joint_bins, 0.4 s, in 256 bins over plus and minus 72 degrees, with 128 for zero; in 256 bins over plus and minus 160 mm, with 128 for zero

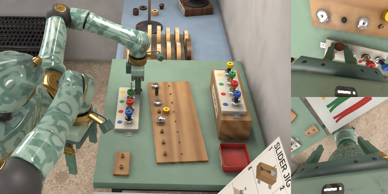R joints 147 8 -86 107 163 -106 133, 348 32 231, 0 0 -100, 0 -100 0, 110. L joints 67 122 -65 112 130 -86 35, 302 585 46, 0 0 -100, 31 -95 0, 30. Torso joints 158. Base. Camera 746 -656 1014, -25 75 -61, 95 32 1

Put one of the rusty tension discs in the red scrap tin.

128 128 128 128 128 128 128 255 122 131 144 127 140 118 133 48 128 128 128 128
